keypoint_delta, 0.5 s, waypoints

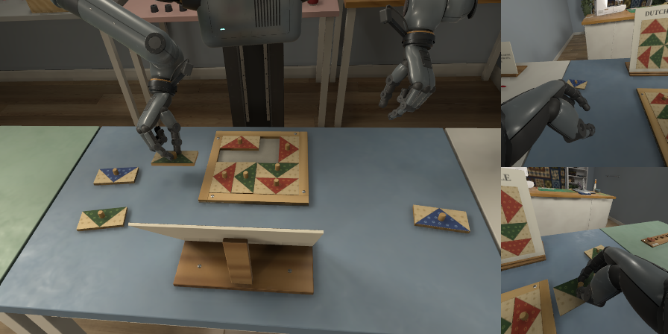R -224 541 624, 34 87 -35, -75 3 -66, 1, tips 16 33 123, 24 56 124, 6 44 68, -13 41 61. L 282 488 673, -45 89 -6, -34 -11 93, 15, tips 17 -25 124, 25 -68 125, 6 -43 75, -13 -40 66. Camera 620, -5 69 72, 100 7 0

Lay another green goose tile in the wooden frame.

R623504549489494474494492481t501504499i500496499m500500500r500500500 L500500500499500500499500500t500500500i500500500m500500500r500500500
